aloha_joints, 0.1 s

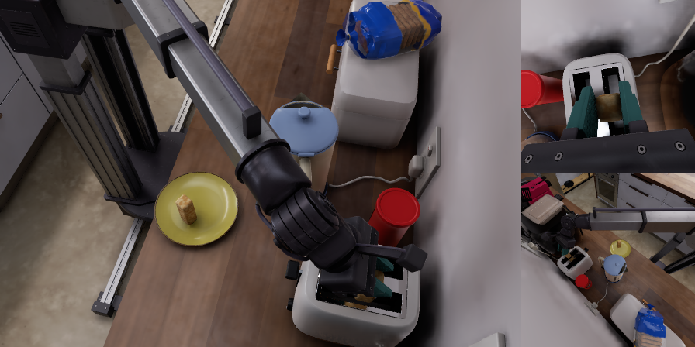R joints 49 221 222 33 -64 -55, 722 -641 259, 66 -2 -75, -3 -100 0, 28. Torso joints 827. Base. Camera 593 -875 878, -10 52 -85, 98 19 0
[0.857, 0.221, 0.222, 0.570, -1.111, -0.968, 0.29, 0.827, 0.000, 0.000, 0.000]

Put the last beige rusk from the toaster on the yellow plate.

[0.856, 0.222, 0.222, 0.560, -1.116, -0.963, 0.26, 0.836, 0.000, 0.000, 0.000]
